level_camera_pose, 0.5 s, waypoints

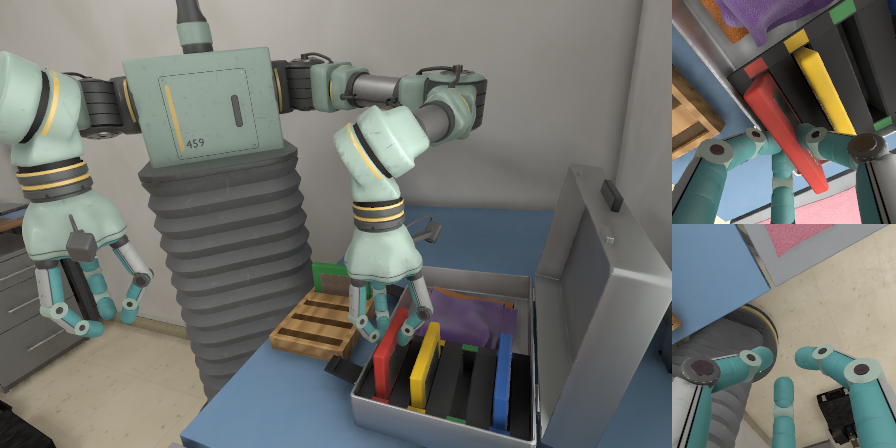R -293 228 382, 0 100 1, -99 0 -13, 22, tips 0 -19 146, 16 10 147, -17 9 147. L 32 315 415, -1 100 -5, 90 -2 -44, 8, tips 0 18 146, 6 -6 143, -7 -5 143. Base. Camera 1204, -4 35 93, 99 11 0
R427557345500600501401500487022t500500500i500500500m500500500 L508579354499600495590498456008t500500500i500500500m500500500 B500500500

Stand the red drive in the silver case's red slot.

R427557346t500499500m499501500 L508582353501600496590498456000t501481489i495511495m503510496
